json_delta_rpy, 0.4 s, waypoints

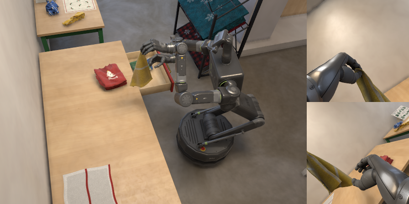R 540 -60 1048, 66 74 -10, 75 -65 14, 28, tips 15 25 124, 21 68 125, 4 68 125, -13 68 122, -28 71 109. L 626 69 1291, 83 2 -55, -55 -1 -84, 0, tips 15 -43 123, 22 -55 126, 4 -56 125, -13 -50 122, -27 -51 110. Base. Camera 746 1309 2383, -10 -61 -78, -99 9 6

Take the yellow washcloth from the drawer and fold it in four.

{"right": {"position": {"x": 9.9, "y": 20.8, "z": 4.9}, "rotation": {"roll": 0.2, "pitch": 0.3, "yaw": 8.1}, "grip": 0.28, "thumb": {"thumb_x": -0.1, "thumb_y": 0.2, "thumb_z": 0.0}, "index": {"index_x": 0.0, "index_y": -0.1, "index_z": 0.0}, "middle": {"middle_x": 0.0, "middle_y": -1.0, "middle_z": 0.0}, "ring": {"ring_x": 0.0, "ring_y": -0.1, "ring_z": 0.0}, "little": {"little_x": 0.0, "little_y": -1.0, "little_z": 0.0}}, "left": {"position": {"x": -0.4, "y": 1.3, "z": 0.0}, "rotation": {"roll": -0.2, "pitch": 0.7, "yaw": -15.6}, "thumb": {"thumb_x": 2.5, "thumb_y": -15.5, "thumb_z": -6.6}, "index": {"index_x": -1.6, "index_y": 12.8, "index_z": -5.1}, "middle": {"middle_x": -0.1, "middle_y": 4.4, "middle_z": -2.3}, "ring": {"ring_x": 0.0, "ring_y": -0.4, "ring_z": -0.1}, "little": {"little_x": 0.1, "little_y": 0.0, "little_z": 0.0}}, "base": {"forward": 0.0, "left": 0.1, "turn_left": 0.0}}
